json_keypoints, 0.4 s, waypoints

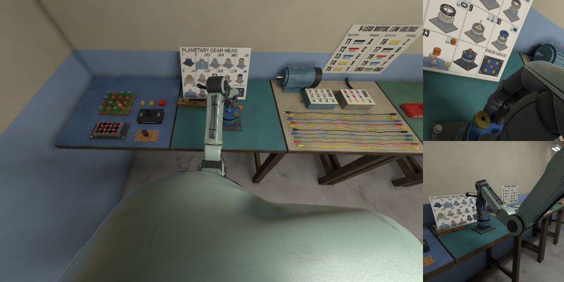R 646 -299 1005, 1 0 -100, 57 -82 1, 25, tips 20 35 149, 31 80 151, 8 78 150, -13 48 79. Base. Camera 93 -23 1652, 48 -17 -86, -33 -94 0
{"arm": {"points": [645.4, -298.6, 1124.7, 633.3, -280.5, 1004.6, 659.1, -317.8, 1004.9], "thumb": [19.7, 35.0, 148.8], "index": [31.1, 80.5, 150.9], "middle": [8.1, 78.4, 149.8], "ring": [-13.4, 48.4, 79.2]}, "base": [0.0, 0.0, 0.000]}

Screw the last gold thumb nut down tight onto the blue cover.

{"arm": {"points": [683.4, -277.6, 1123.5, 671.5, -260.3, 1003.5, 695.6, -295.4, 1003.6], "thumb": [20.4, 35.7, 148.1], "index": [30.1, 76.4, 149.9], "middle": [8.1, 77.4, 149.8], "ring": [-13.4, 48.4, 78.7]}, "base": [-0.3, 0.0, -0.001]}
